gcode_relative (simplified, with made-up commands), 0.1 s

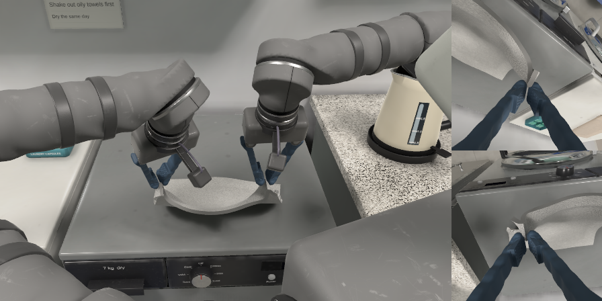R 465 -38 1029, 26 -8 -96, 29 96 0, 4. L 538 150 1027, 45 5 -89, -13 99 -1, 2. Camera -50 261 1497, 76 -32 -57, -39 -92 0

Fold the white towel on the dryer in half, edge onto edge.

T1 G91 G1 X-4.6 Y1.6 Z20.8 A0.2 B0.9 C0.4 S5.8
T2 G91 G1 X-7.1 Y2.5 Z20.7 A-0.5 B0.5 C0.5 S4.9
